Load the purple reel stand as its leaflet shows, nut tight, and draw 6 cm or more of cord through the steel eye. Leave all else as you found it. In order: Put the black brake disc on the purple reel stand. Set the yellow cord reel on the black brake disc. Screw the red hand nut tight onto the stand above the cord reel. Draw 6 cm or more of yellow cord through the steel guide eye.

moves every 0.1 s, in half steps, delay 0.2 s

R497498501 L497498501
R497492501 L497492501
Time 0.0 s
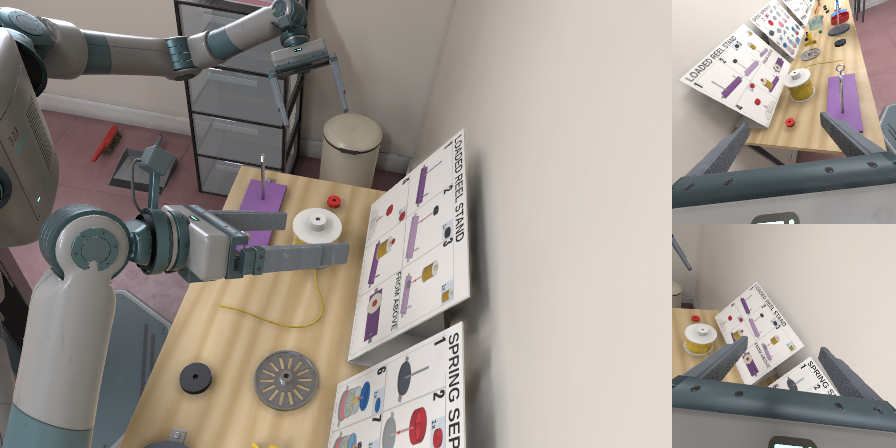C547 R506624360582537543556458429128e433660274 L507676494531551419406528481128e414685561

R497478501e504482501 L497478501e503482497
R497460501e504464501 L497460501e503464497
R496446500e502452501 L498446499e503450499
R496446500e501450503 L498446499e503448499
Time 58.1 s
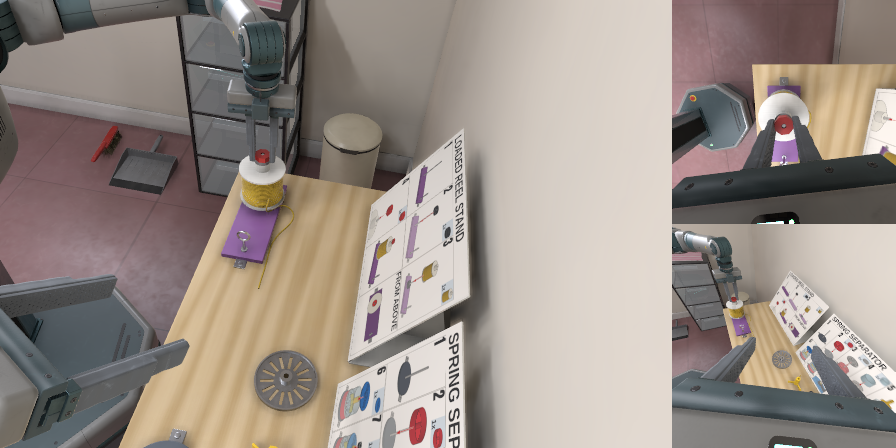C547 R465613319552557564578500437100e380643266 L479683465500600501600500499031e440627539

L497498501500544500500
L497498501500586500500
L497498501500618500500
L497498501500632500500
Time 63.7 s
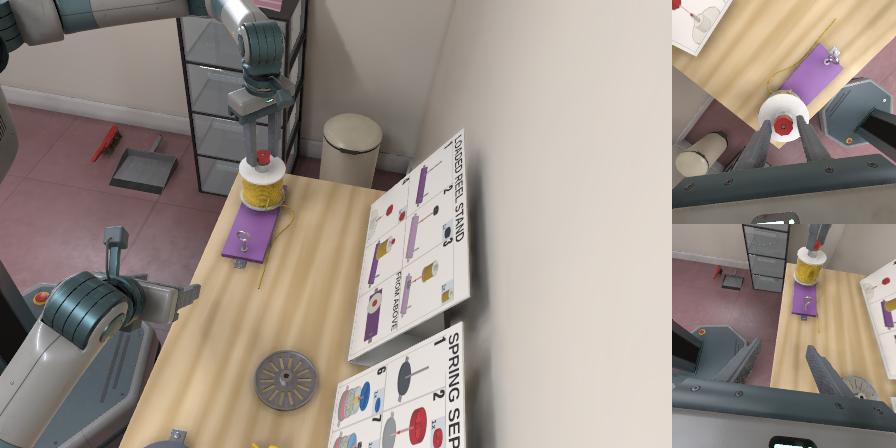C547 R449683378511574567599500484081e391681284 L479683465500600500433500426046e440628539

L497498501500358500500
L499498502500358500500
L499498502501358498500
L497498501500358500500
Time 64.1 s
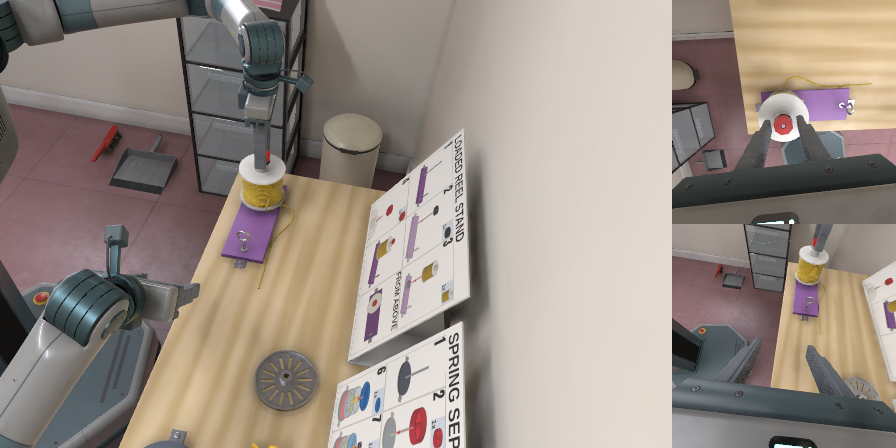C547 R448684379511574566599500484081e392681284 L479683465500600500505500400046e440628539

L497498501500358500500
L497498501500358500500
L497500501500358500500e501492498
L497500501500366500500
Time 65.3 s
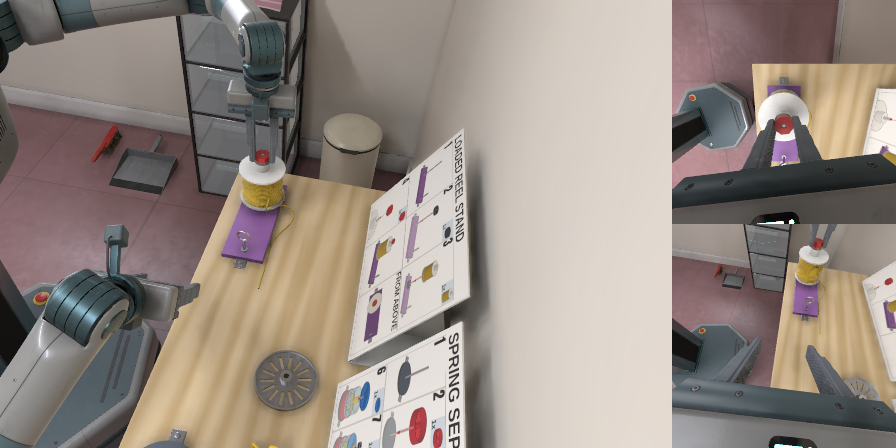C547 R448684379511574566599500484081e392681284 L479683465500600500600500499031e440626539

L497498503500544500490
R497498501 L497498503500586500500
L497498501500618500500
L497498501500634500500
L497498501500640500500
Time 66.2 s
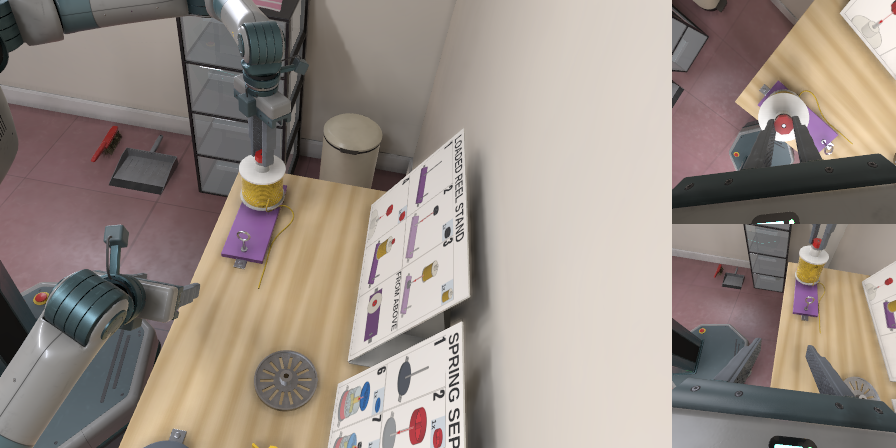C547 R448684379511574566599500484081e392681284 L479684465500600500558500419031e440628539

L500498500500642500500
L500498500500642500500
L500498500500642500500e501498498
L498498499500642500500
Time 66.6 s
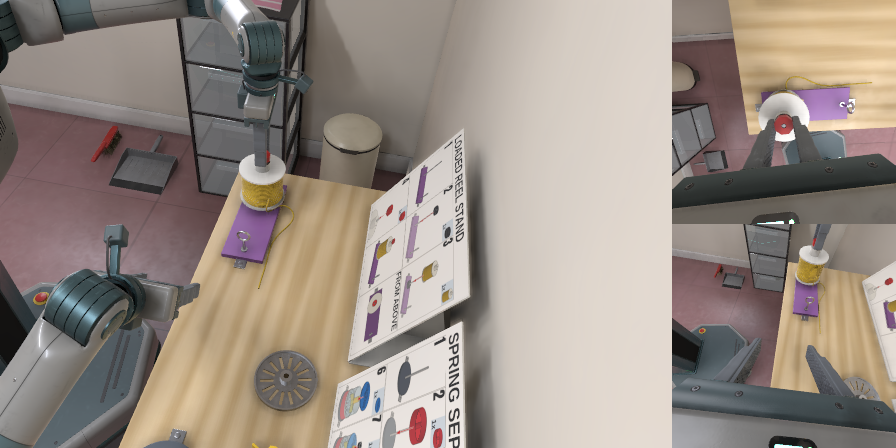C547 R448684379511574566599500484081e392681284 L479684465500600500484500401031e440628539

L498498499500642500500
L499498497500642500500
L499498497500642500500
L499498497500642500500
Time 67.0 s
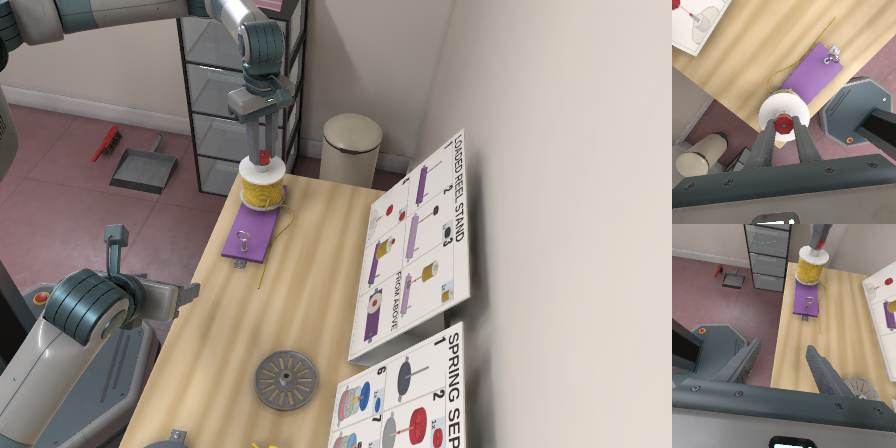C547 R448684379511574566599500484081e392681284 L479684465500600500419500441031e440628539

L497498497500642500500
L497498497500642500500
L497498497500642500500
L497498497500642500500
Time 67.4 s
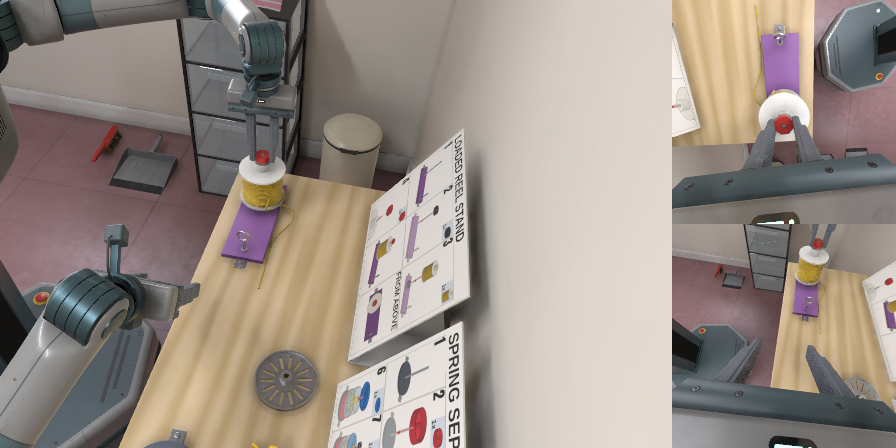C547 R448684379511574566599500484081e392681284 L479684465500600500401500516031e440629539

L494498498500642500500
L494498498500644500500
L494498498499644502500
L494498498499644502500e503496499
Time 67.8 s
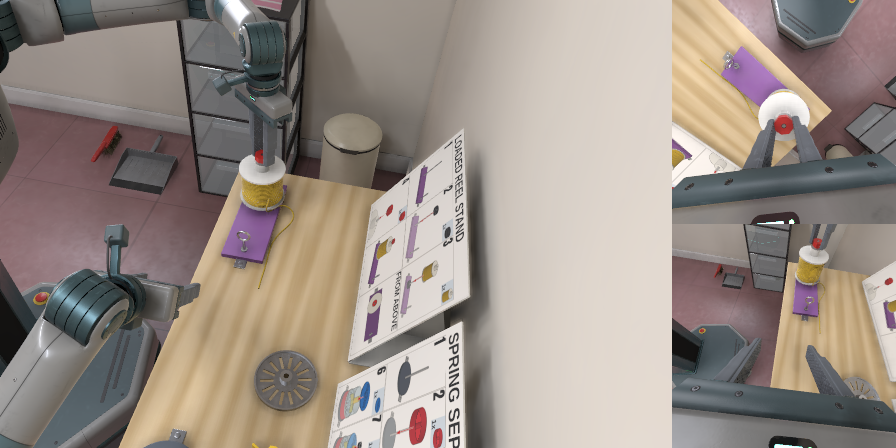C547 R448684379511574566599500484081e392681284 L479684465500600500441500581031e440629539

L494498498499642502500
L494498500499642502500
L494498500499634502500
L494498500499598502500
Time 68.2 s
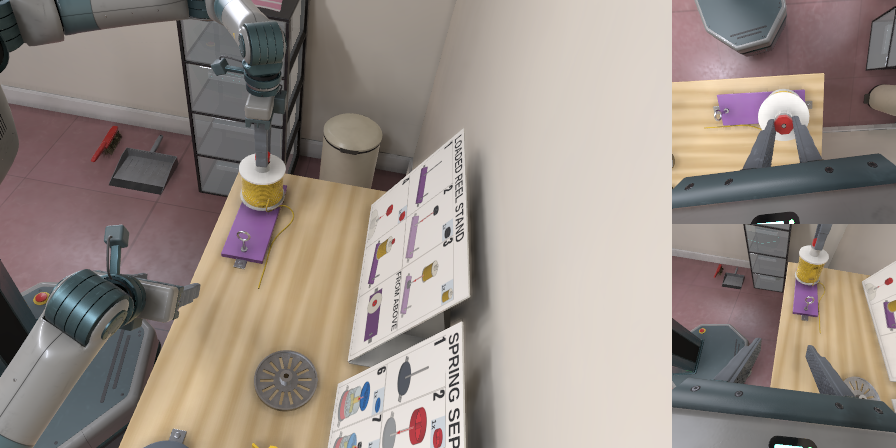C547 R448684379511574566599500484081e392681284 L480684465500600500516500599031e440629539

L496498500500556500500
hold
hold
hold
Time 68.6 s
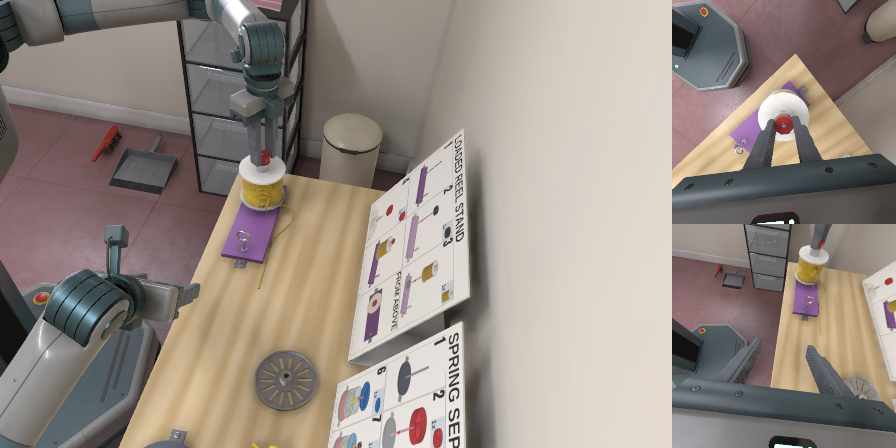C547 R448684379511574566599500484081e392681284 L479684465500600500568500573031e440629539

hold
L495498502500500500515
hold
hold
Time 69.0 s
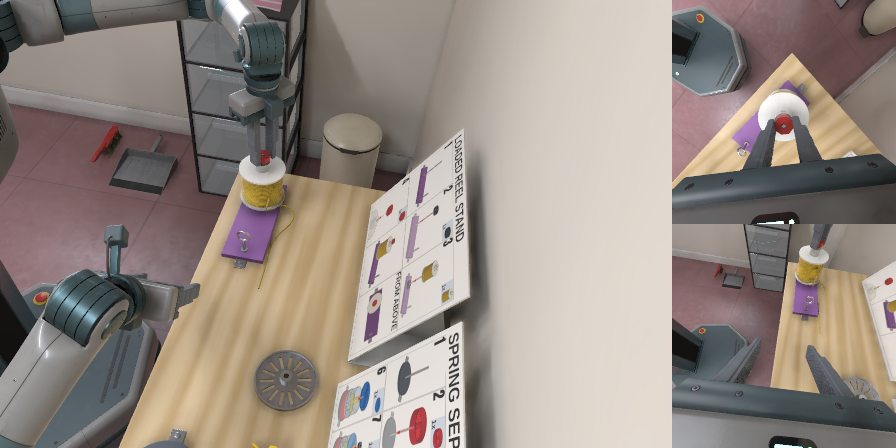C547 R448684379511574566599500484081e392681284 L479684465500600500571500570031e440629539

L497498501
L497498501500492500500
L497498501500456500500
L497498501500414500500
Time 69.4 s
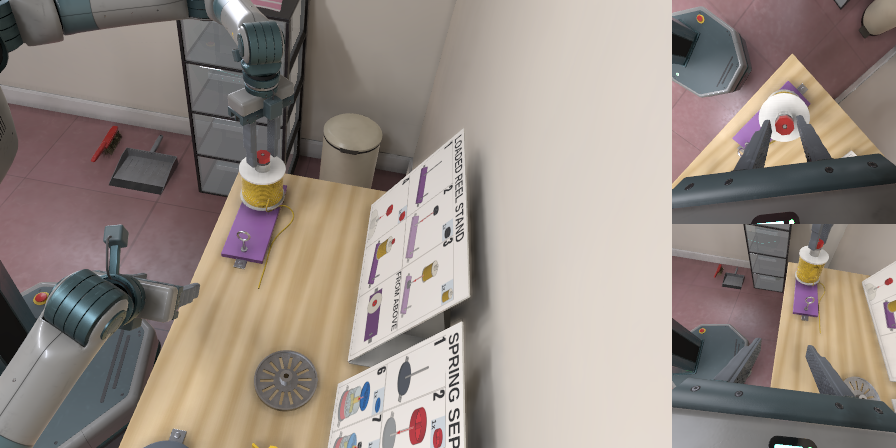C547 R448684379511574566599500484081e392681284 L479684465500600500571500570046e440629539

L497498501500382500500
L499500502500366500500
L499500502500362500500
L497498501500360500500
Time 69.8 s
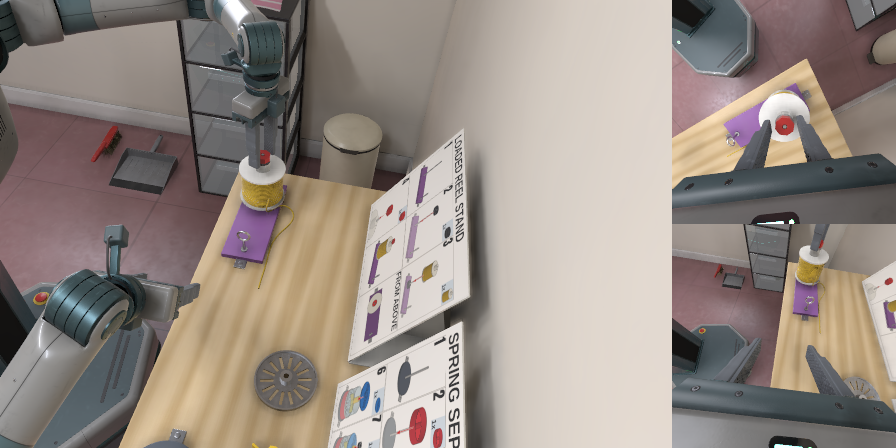C547 R448684379511574566599500484081e392681284 L479684465500600500542500591046e440629539

L497498501500358500500e503496499
L497498501498358499500
L497498501498358499500
L497498501498358499500
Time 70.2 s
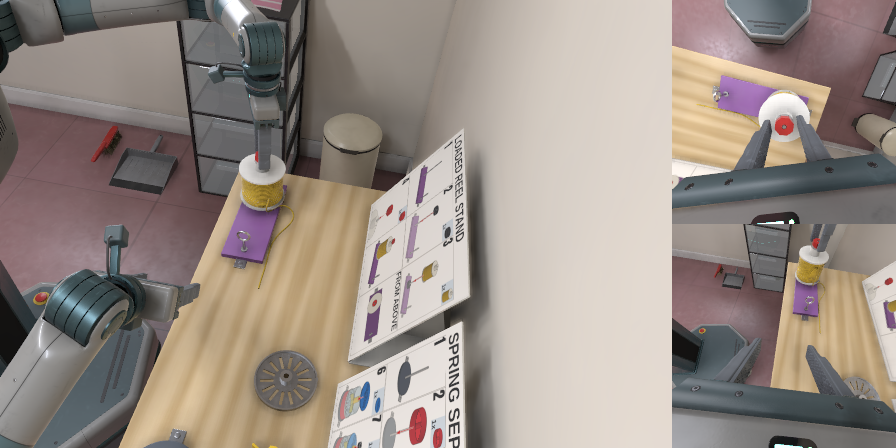C547 R448684379511574566599500484081e392681284 L479684465500600500466500594046e440630539

L499498502500358500500
L499498502500358500500
L499498502500358500500
L497498501500358500500e503496499
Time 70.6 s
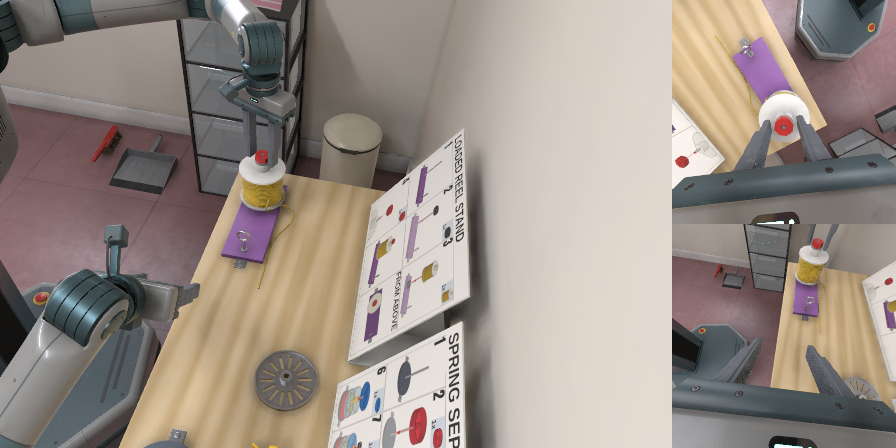C547 R448684379511574566599500484081e392681284 L479684465500600500410500543046e440629539

Re503508508 L497498501500358500500
L497498501500358500500
L497498501500358500500
L497498501500358500500
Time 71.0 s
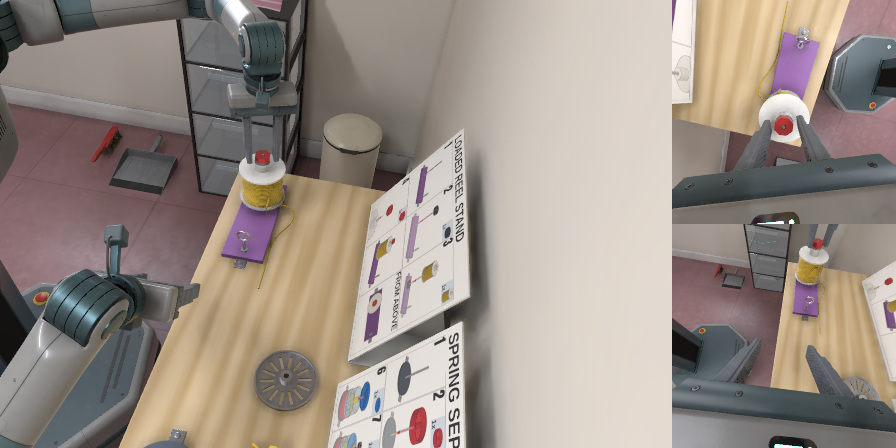C547 R448684379511574566599500484081e392681284 L479684465500600500406500466046e440629539

L497498501501358498500
L497498501501360498500
L499498502501360498500e501492496
L499498502500358500500
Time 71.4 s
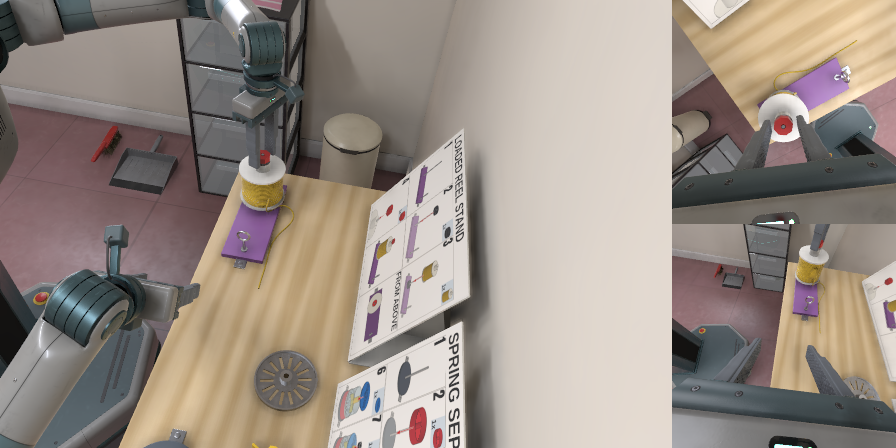C547 R448684379511574566599500484081e392682285 L479684465500600500457500409046e440629539

L499498502500358500500
L497500501500358500500
L497500501500358500500
L497498501500358500500
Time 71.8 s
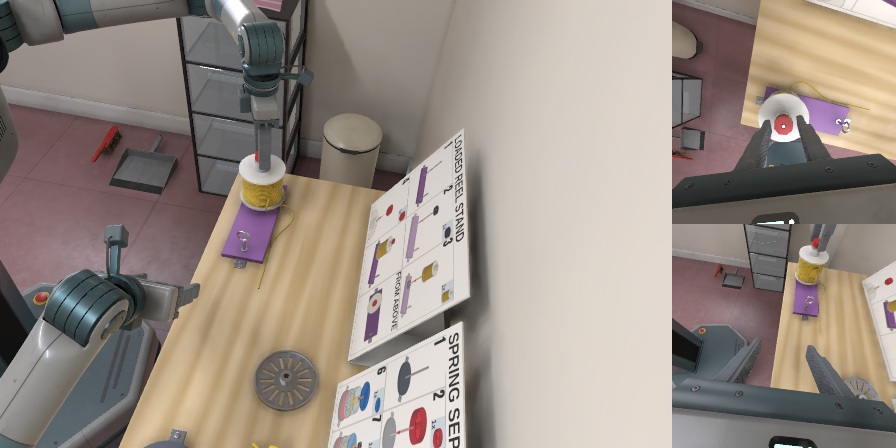C547 R448684379511574566599500484081e392682285 L479684465500600500524500403046e440628539

L497498501500358500500
L497498501500366500500
L497498501500402500500
L497498501500444500500
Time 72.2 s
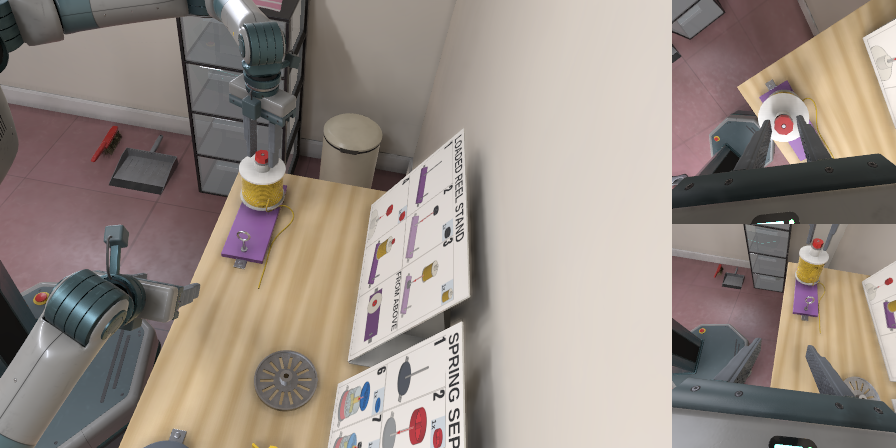C547 R448684379511574566599500484081e392682285 L479684465500600500590500457046e440627539

hold
L497498501500492500460
L497498501500498500460
L497498501500500500462
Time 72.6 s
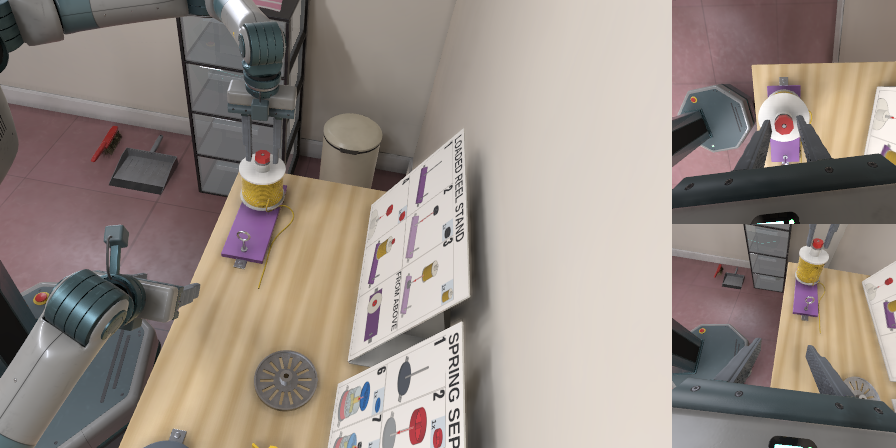C547 R448684379511574566599500484081e392682285 L479684465500600500600500498046e440627539

hold
L497498501500508500500
L497498501500544500500
L497498501500586500500
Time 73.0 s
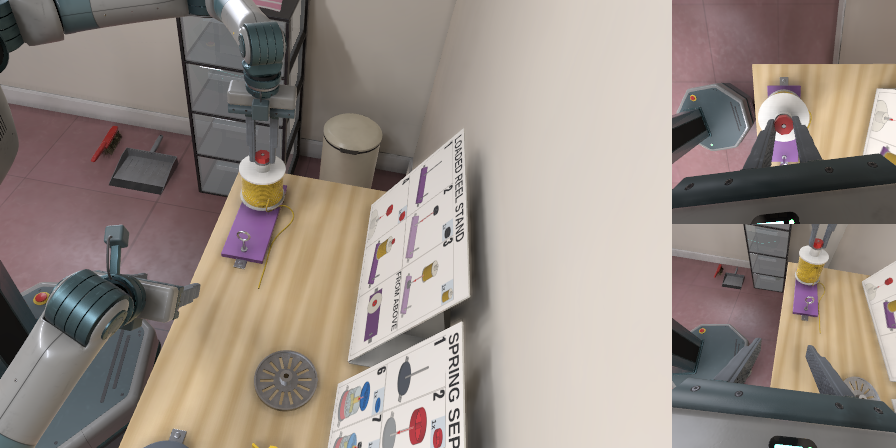C547 R448684379511574566599500484081e392682285 L479684465500600500600500499031e440627539

L497498501500620500500
L497498501500634500500e500500500
L497498501500640500500
L497498501500642500500
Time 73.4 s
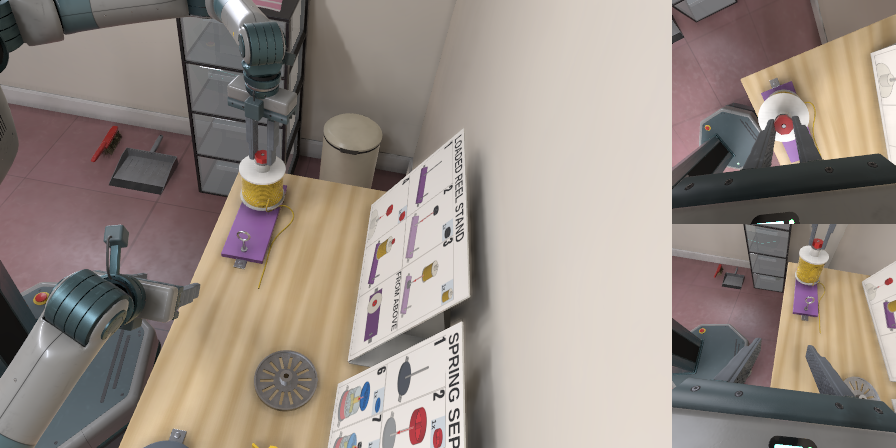C547 R448684379511574566599500484081e392682285 L479684465500600500589500455031e440628539

L497498501500644500500
L497498501500644500500
L498498499500644500500
L498498499500644500500
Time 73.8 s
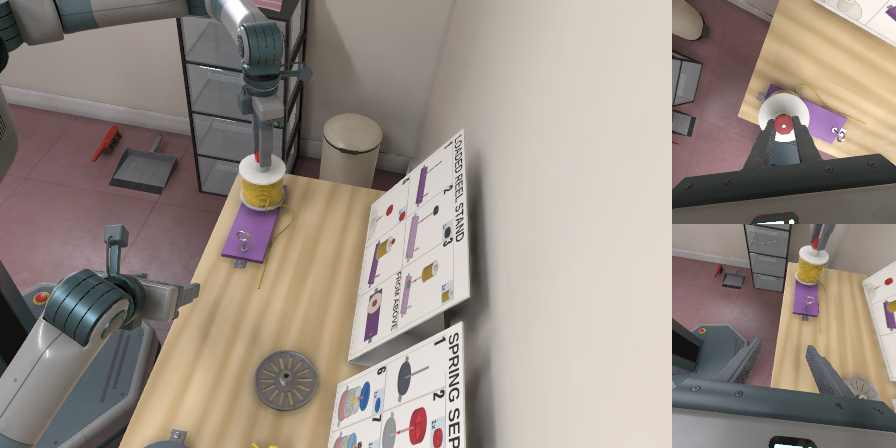C547 R448684379511574566599500484081e392682285 L479684465500600501531500405031e440628539

L498498499499644502500
L498498499499644502500
L498500499499642502500
L498500499499642502500e503500499
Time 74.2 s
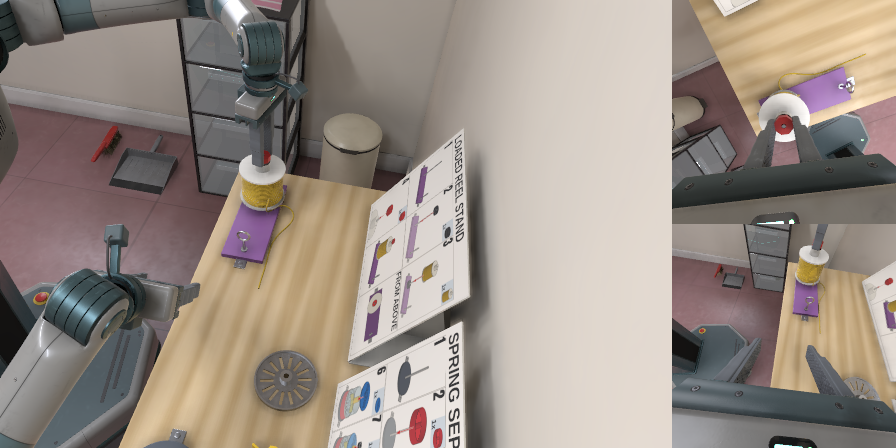C547 R448684379511574566599500484081e392682285 L479684465501600500454501411031e440629539

L498498499499644502500
L498498499500644500500
L496498499500644500500
L496498499500644500500
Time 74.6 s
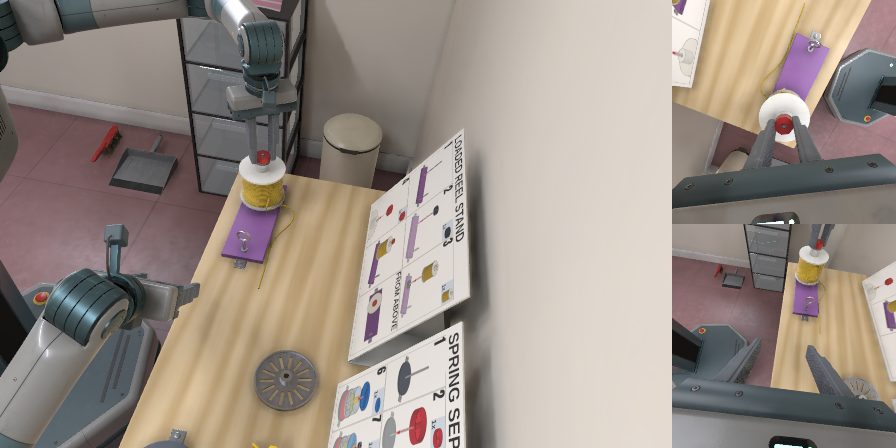C547 R448684379511574566599500484081e392682285 L479684465500600500405500470031e439629539

L496498499500644500500
L496498499500644500500
L496500499500644500500
L496500499500638500500
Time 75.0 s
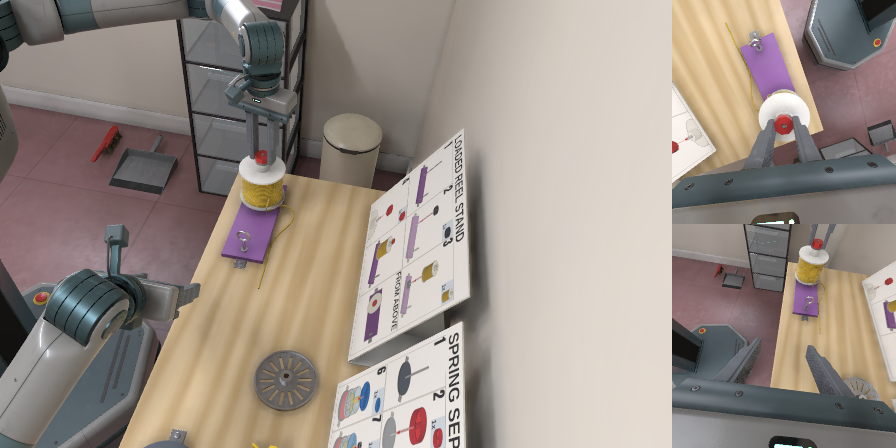C547 R448684379511574566599500484081e392682285 L479684465500600500412500547031e439629539

L496500499500602500500
L496500499500562500500
hold
hold
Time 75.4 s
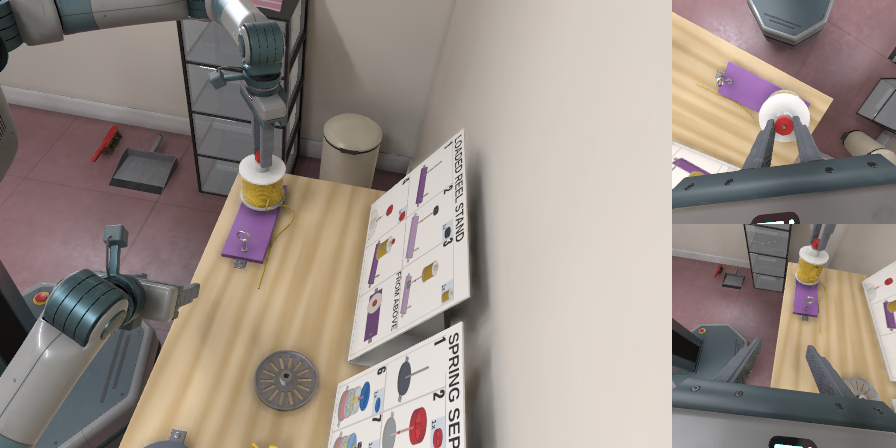C547 R448684379511574566599500484081e392682285 L479684465500600500459500591033e440630539

L498498499500506500500
hold
L498498499500502500515
hold
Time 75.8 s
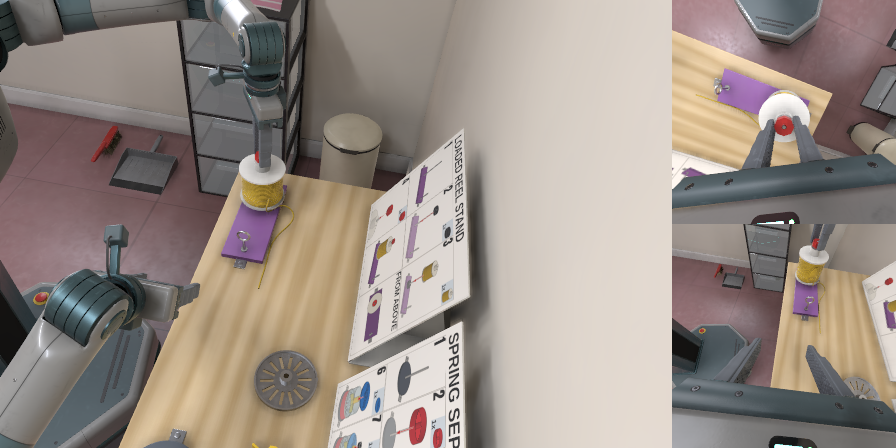C547 R448684379511574566599500484081e392682285 L479684465500600500465500594033e440630539

L499498502500502500500
hold
L497496503500500500500
L498478499500490500500
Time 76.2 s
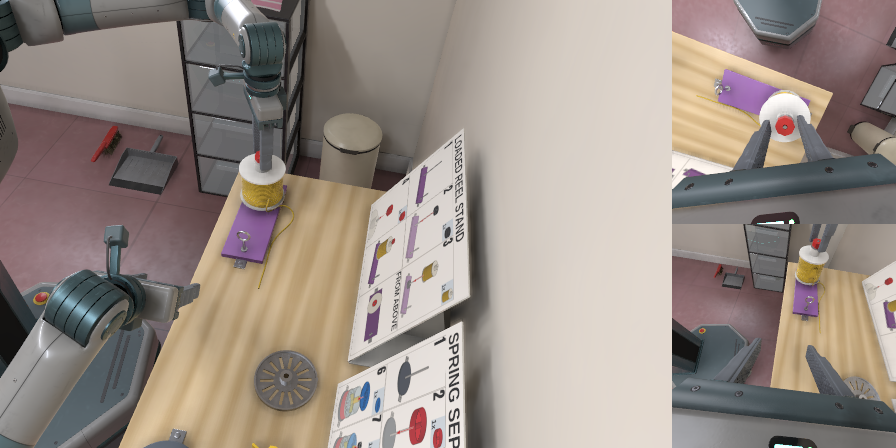C547 R448684379511574566599500484081e392682285 L479684464500600500466500594048e440630539

L499462491500480500497
L501460464500468500500
L504474435500460500500
L507488408500456500500e537486418
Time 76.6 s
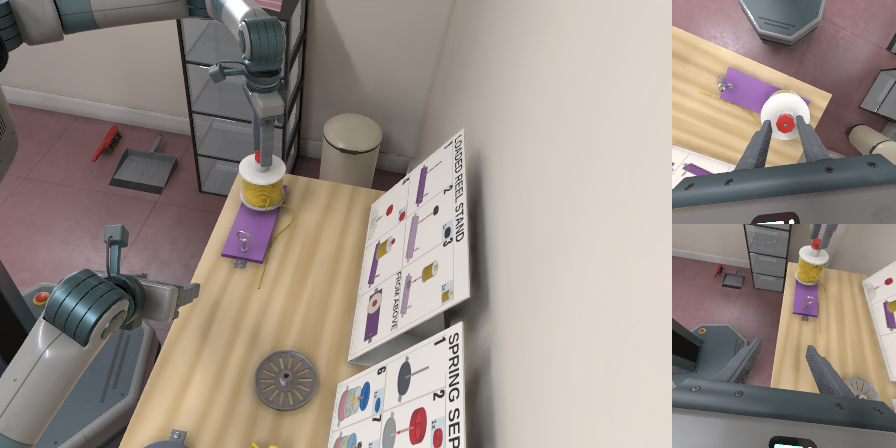C547 R448684379511574566599500484081e392682285 L479681464500600500461500592045e440628538

L508498393500454500500e537488407
Re504502501 L509502387501452498500
L509506387501452498497e533498397
Re498494499 L510508390499452497500
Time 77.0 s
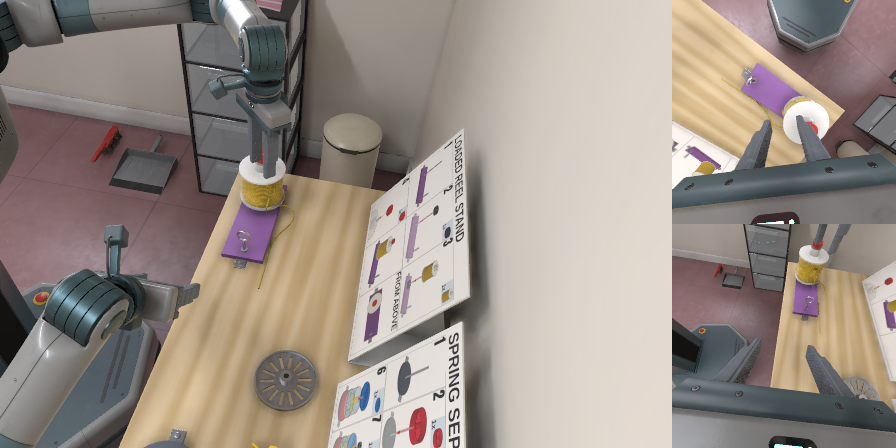C547 R448684379511574566599500484081e392682285 L481679449499600500440499580045e445626528

L507520395498452499500
L508530404498452499500
L506548414498454499500
L506564427499454497500
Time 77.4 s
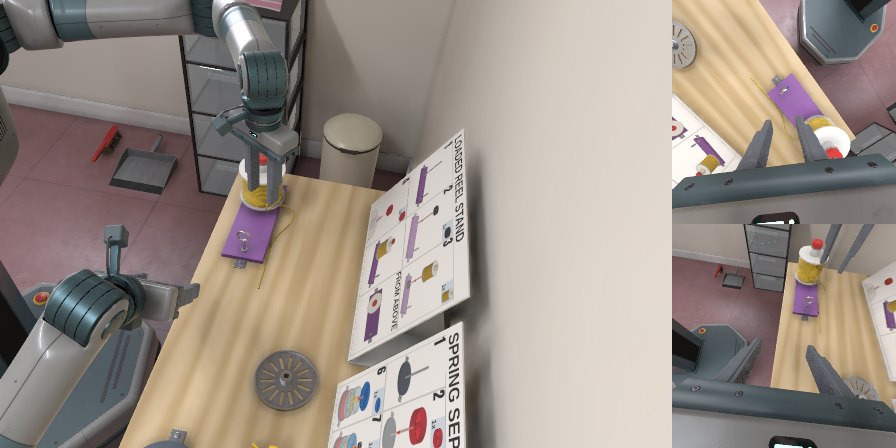C547 R448683379511574566599500484081e393682285 L483681432499600500421499561042e450624511

L505576439499454497500
L502588447499452497500
L503594456498454499500
L501584464498460499500
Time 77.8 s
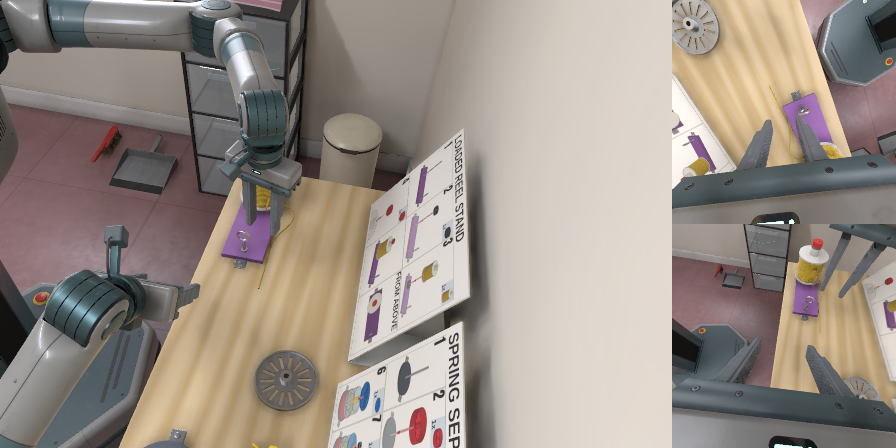C547 R448684379511574566599500484081e392682285 L484691420499600500408499538042e452629500

L500566474500470500500
L498542484501482498500
hold
hold
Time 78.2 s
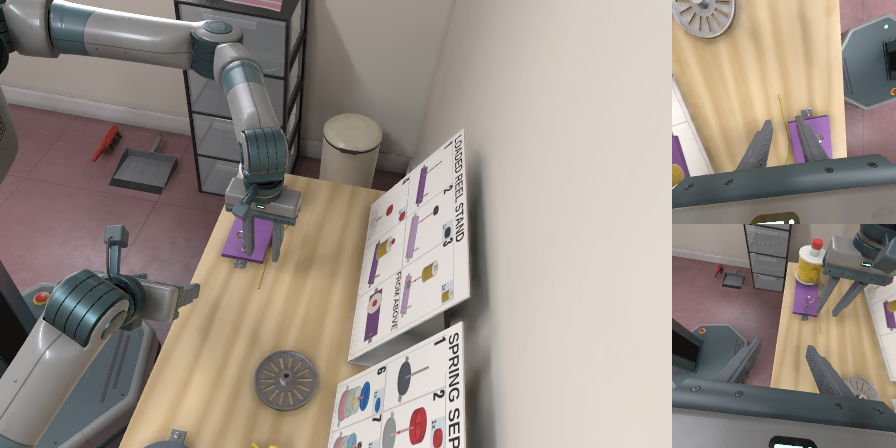C547 R448684379511574566599500484081e392682285 L484704414499600500402499518042e452637493

L497500501498498499500
hold
hold
hold
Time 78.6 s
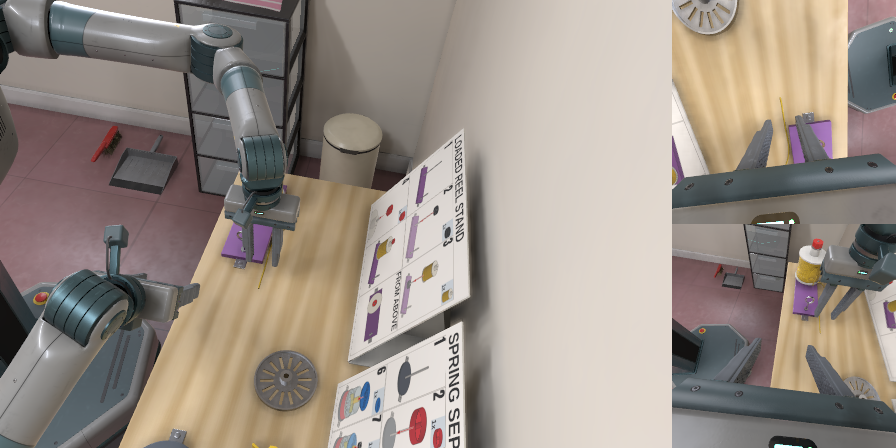C547 R448684379511574566599500484081e392682285 L484706413500600500401500515042e452639492

Re496476483
Re490448466
Re486426454
Re486420454
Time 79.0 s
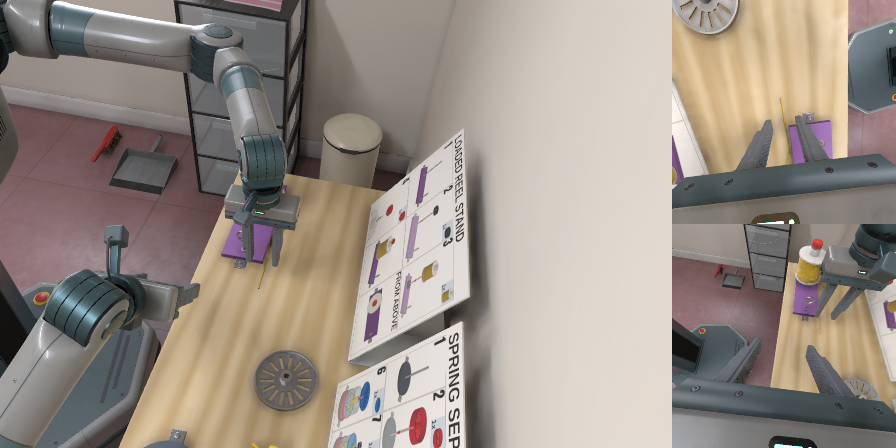C547 R448684379511574566599500484081e392681284 L484706413500600500401500515042e452639493

Re486420455
Re488420461
Re491426468
Re490428470
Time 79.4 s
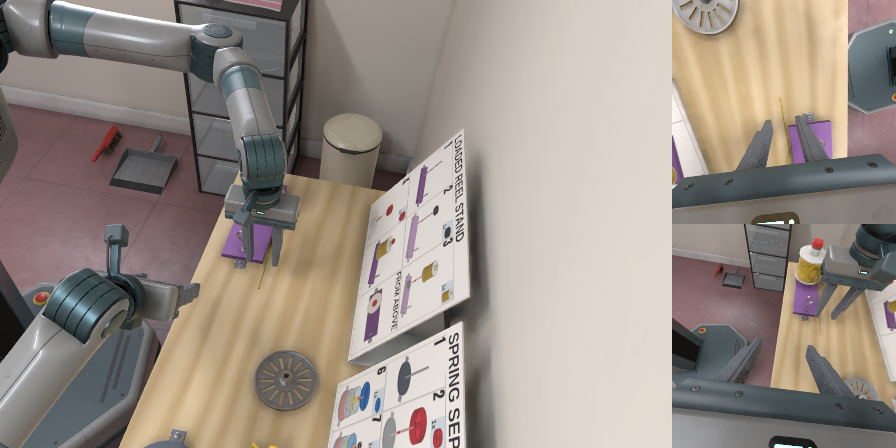C547 R448684379511574566599500484081e390669277 L484706413500600500401500515042e452639493

Re493434475
Re495438481
Re498442484 Le498508495
R499498502e497448486
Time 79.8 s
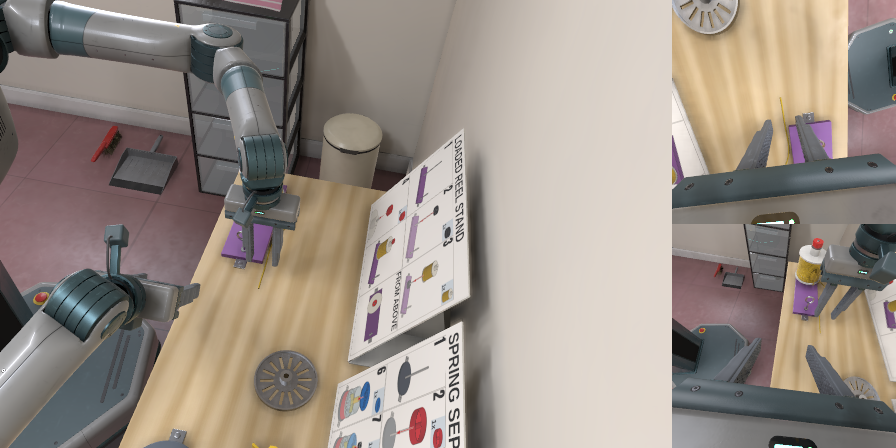C547 R448684379511574566599500484081e389657272 L484706413500600500401500515042e452639493

Re500448489
Re501454492
Re500462494
hold
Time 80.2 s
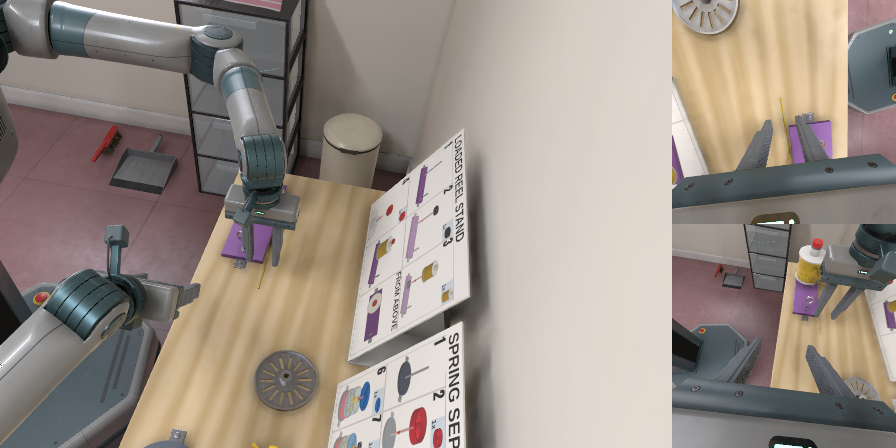C547 R448684379511574566599500484081e388648270 L484706413500600500401500515042e452640493

hold
R497498501
hold
hold
